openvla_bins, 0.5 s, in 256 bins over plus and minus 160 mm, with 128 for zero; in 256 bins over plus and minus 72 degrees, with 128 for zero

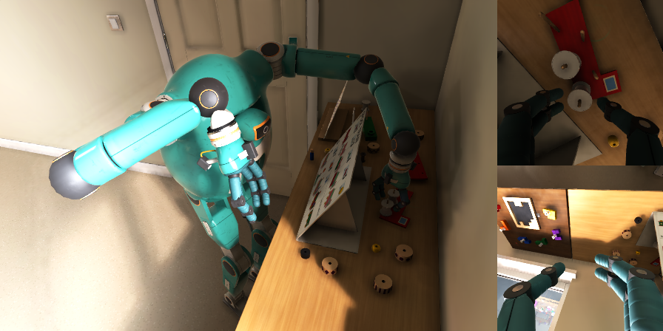R 14 83 708, 37 88 28, 32 -41 85, 44, tips 0 -31 146, 12 30 147, -12 30 147. L 452 115 1135, 5 75 66, 50 55 -67, 49, tips 0 34 146, 12 -32 147, -12 -32 147. Base. Camera 907, -11 -77 -62

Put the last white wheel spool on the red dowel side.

128 128 128 128 128 128 88 128 128 128 128 128 128 128 128 128 140 49 111 102 146 102 105 128 128 128 128 128 128 128 128 128 128 128 128
